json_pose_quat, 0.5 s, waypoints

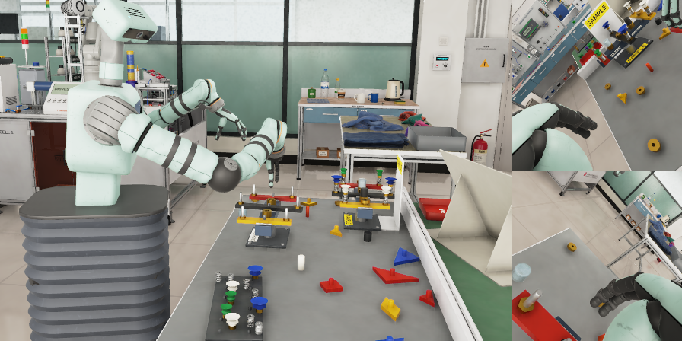R 510 91 950, 1 0 -100, 30 95 0, 58, tips 13 4 105, 21 74 105, 5 75 105. L 400 412 1038, 0 0 -100, -98 17 0, 81, tips 13 10 103, 18 -89 104, 3 -90 105. Base. Camera 231 -1566 1382, 13 96 -23, 99 -13 1
{"right": {"position": [0.510, 0.091, 0.950], "rotation": [0.003, 0.150, 0.989, 0.002], "gripper": 0.058, "thumb": [0.013, 0.004, 0.105], "index": [0.021, 0.074, 0.105], "middle": [0.005, 0.075, 0.105]}, "left": {"position": [0.400, 0.412, 1.038], "rotation": [0.000, -0.643, 0.766, 0.000], "gripper": 0.081, "thumb": [0.013, 0.010, 0.103], "index": [0.018, -0.089, 0.104], "middle": [0.003, -0.090, 0.105]}, "base": [0.000, 0.000, 0.000]}

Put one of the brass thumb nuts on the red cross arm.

{"right": {"position": [0.510, 0.089, 0.951], "rotation": [0.003, 0.150, 0.989, 0.003], "index": [0.020, 0.074, 0.105], "middle": [0.005, 0.074, 0.105]}, "left": {"position": [0.400, 0.410, 1.039], "rotation": [0.001, -0.643, 0.766, 0.000]}, "base": [0.008, 0.030, 0.000]}
